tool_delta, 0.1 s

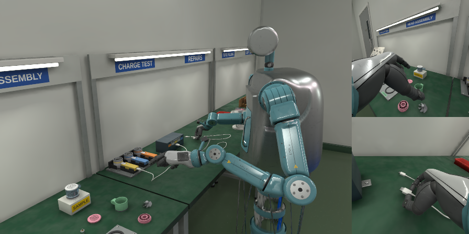R 127 646 1750, -41 91 -5, -12 0 99, 4, tips 19 33 106, 18 60 108, 7 45 63. L -61 449 937, -57 62 54, 82 39 42, 57, tips 15 3 125, 15 -96 125, 7 -44 74. Base. Camera 656, -1 26 96, 100 2 0

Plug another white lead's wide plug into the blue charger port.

R485481488500500501496t500502499i501496498m500500500 L500500500500500500501t500500500i500500500m500500500 B500500500
